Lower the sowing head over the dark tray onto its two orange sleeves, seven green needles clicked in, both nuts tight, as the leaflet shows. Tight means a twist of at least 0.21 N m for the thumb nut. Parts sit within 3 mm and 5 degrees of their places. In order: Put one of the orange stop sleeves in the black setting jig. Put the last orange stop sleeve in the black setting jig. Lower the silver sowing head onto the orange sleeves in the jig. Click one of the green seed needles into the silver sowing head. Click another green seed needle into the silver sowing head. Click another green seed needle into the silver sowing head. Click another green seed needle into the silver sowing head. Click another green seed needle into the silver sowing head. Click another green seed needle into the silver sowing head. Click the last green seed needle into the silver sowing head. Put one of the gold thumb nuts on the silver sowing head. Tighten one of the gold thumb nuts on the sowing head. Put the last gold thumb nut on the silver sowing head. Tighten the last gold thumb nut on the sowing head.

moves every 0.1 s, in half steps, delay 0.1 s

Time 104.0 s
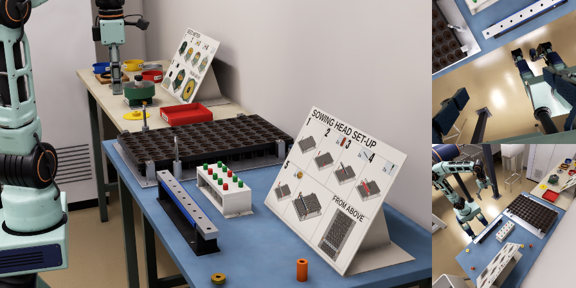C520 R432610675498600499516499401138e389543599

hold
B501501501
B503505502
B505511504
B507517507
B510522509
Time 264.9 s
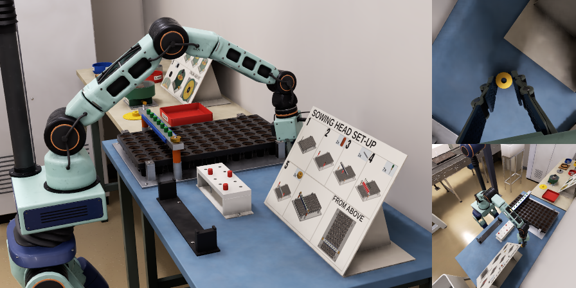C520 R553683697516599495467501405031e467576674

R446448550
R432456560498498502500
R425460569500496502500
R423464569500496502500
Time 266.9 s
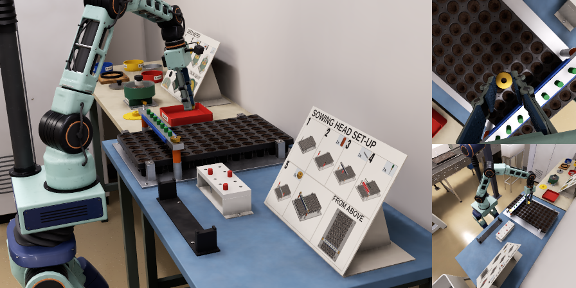C520 R471647773516599496479499402031e427555697

R423472571502496500500
R423472571502496500500
R423474569
R423476569500496502500
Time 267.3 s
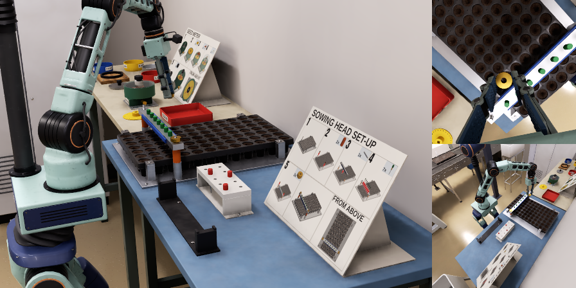C520 R454641788516599496481499402031e423558706

R421476573
R425482569500496500500
R432492562
R448504548
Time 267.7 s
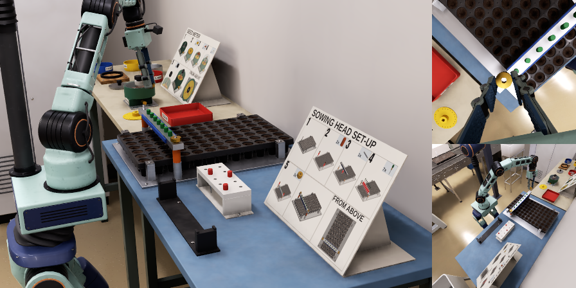C520 R437638803516599495484498401031e419566718

R471516527502498500500
R491524509
R500516502
hold
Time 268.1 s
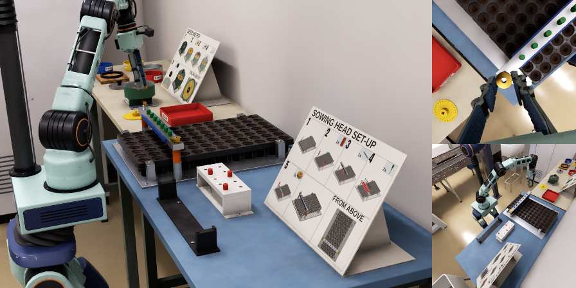C520 R433641807516599496485499401031e417568721

hold
hold
R500510498
R498524498
R498540498e508502497
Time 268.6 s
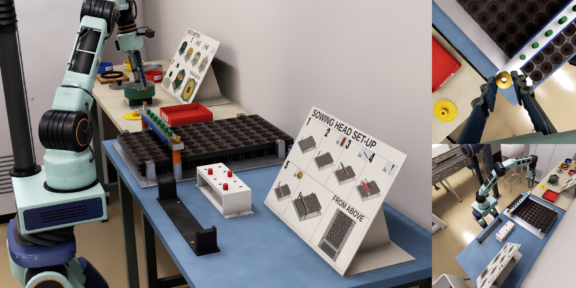C520 R433643807516599496485499401031e417568721

R500548498502500500500e510504499
R500544500e506504501
R500532500e504502502
R500524500e502502502
